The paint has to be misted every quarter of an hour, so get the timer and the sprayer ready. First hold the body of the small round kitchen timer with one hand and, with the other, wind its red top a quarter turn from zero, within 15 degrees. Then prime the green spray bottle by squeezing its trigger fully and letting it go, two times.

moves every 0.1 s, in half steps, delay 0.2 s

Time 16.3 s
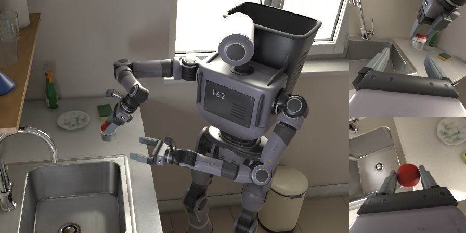C535 R441770605438578497495500600060e453739675 L470777585404500526526500596094e595789566

R559492436498466499500
R548494449498472499500
R533498467500482500500
hold
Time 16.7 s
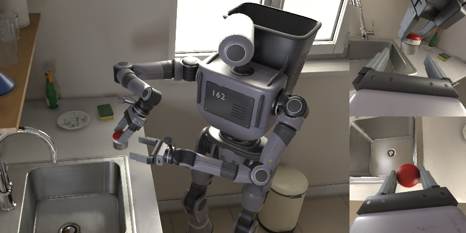C535 R455769590441578481470500595060e454737664 L470778585404500527527500596094e595789565

hold
hold
R500500500
hold
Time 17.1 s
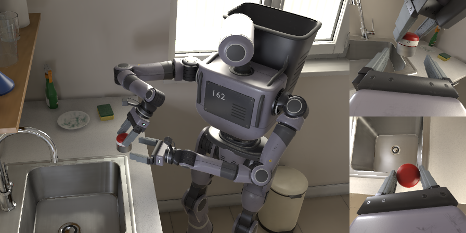C535 R457769587442578478465500594060e454737661 L470778585404500526526500596094e595789565

Le501490485
Le500478470
L502500501e499472468
L501500503e499474472
L483502505500502500500e481462476
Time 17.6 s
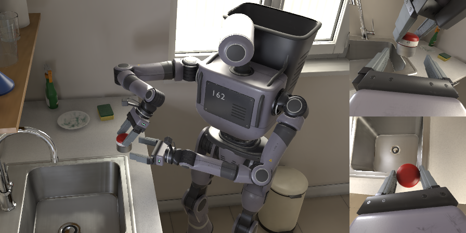C535 R457769587442578478465500594060e455737661 L470778585404500526526500596094e595787562

L461502509e455440476
L445502512e436418482
L440504513501500498500e430414499
L448502509e440432515
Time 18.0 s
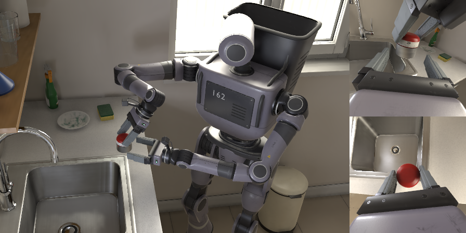C535 R457769587442578478465500594060e455737661 L465778586404500527527500596094e586773555

L461502509e459458521
L478502507e475480517
Le492492506
hold
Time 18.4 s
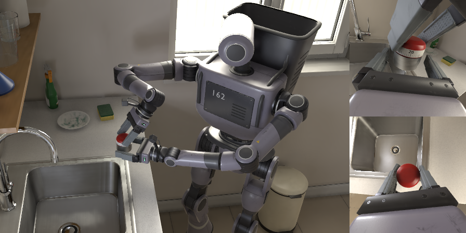C535 R457769587442578478465500594060e455737661 L455777588404500527527500596094e576762559

L501500498
hold
L500500500500500500460
L500500500500500500460
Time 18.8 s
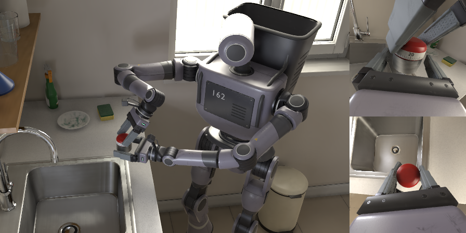C535 R457769587442578478465500594060e454737661 L454777588404500527527500596094e576761559

L500500500500500500460
L500500500500500500460
L501500504500500500490
L501500504500500500490
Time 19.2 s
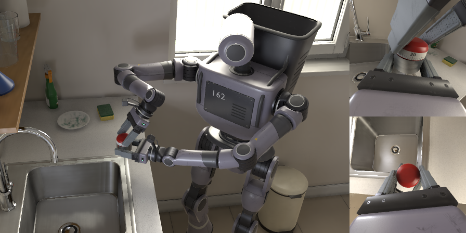C535 R457769587442579479465500594060e455737661 L454778588404500527527500596065e576761559

L501500504500500500490
hold
hold
hold
hold
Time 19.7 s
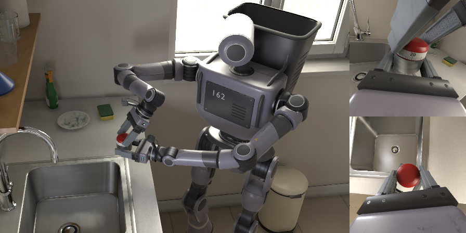C535 R457769587442579479465499594060e454737661 L454778588404500527527500596065e576762559

R499498497498500499523
hold
hold
hold
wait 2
